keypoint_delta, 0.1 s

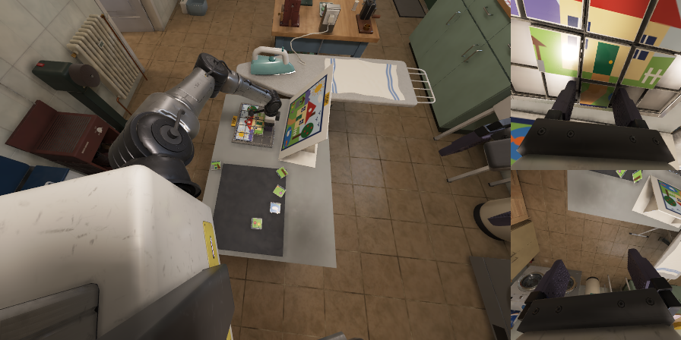R 317 225 73, 0 100 0, -26 0 97, 94. L 78 791 583, 0 100 -1, 16 1 99, 60. Base. Head 75 69. Camera 813, 0 93 36, 100 0 0

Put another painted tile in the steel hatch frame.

R500500500 L496484489498500501502500501 B500500500 E500500
